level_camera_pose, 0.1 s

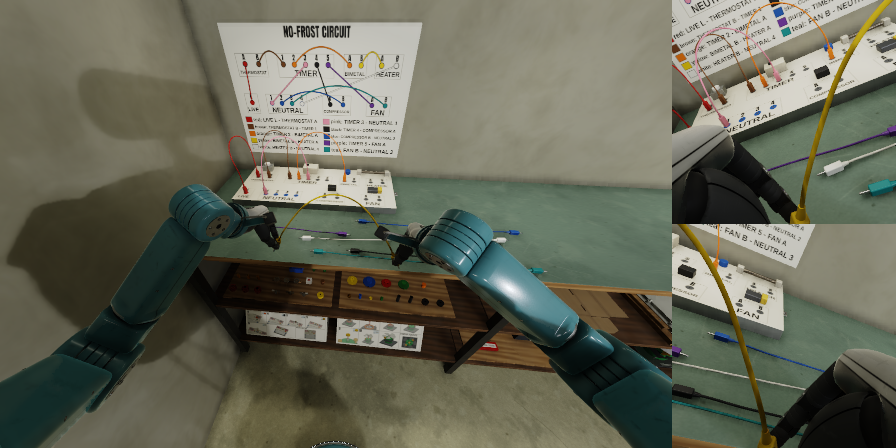R 140 397 331, -26 96 13, 45 0 89, 0, tips 15 37 125, 16 59 126, 7 45 63. L -149 397 383, 29 96 5, 16 0 -99, 0, tips 16 -36 125, 16 -59 126, 6 -44 64. Base. Camera 524, 0 66 75, 100 0 0
R535599333474596513545500589000t500500500i500500500m500500500 L463599346529596505516500401000t500500500i500500500m500500500 B500500500

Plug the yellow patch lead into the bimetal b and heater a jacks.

R530598331465591523553499585000t501515495i503482493 L466598343541591510522500403000t501493498i501508498
